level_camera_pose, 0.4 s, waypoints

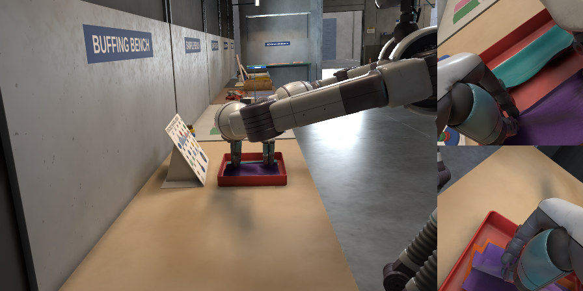R 202 503 1691, 1 100 0, -9 0 -100, 0, tips 22 51 151, 30 69 154, 6 67 153. L 53 509 1698, 0 100 0, -10 0 -100, 0, tips 21 -52 152, 30 -70 154, 6 -67 152. Base. Camera 586, -1 24 97, 100 5 0
R550626673501600500491500400000t500500500i500500500m500500500 L513627674500600500490500400000t500500500i500500500m500500500 B500500500

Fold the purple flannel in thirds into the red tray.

R551630676501600500491501400000t502513495i500491497m500498499 L514630678499600500490500400000t502488495i499509496m500501499
